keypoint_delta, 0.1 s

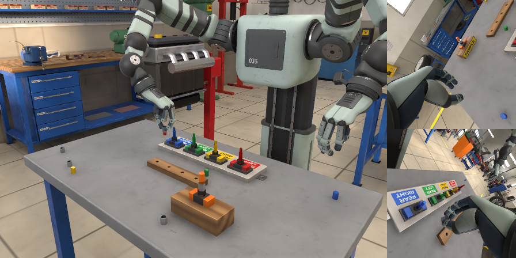R -89 311 896, 0 100 -1, 90 0 -44, 6, tips 13 30 104, 20 49 105, 5 49 105, -8 34 49. L 288 258 603, 0 100 1, 84 -1 54, 22, tips 12 -22 105, 20 -56 105, 5 -56 105, -9 -34 55. Base. Camera 411, 0 34 94, 100 0 0

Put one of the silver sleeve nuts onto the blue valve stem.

R518486541508500497497500504t501509497i499495498m500496498r500500500 L500500500497500497504500502t500500500i500500500m500501500r500500500 B500500500
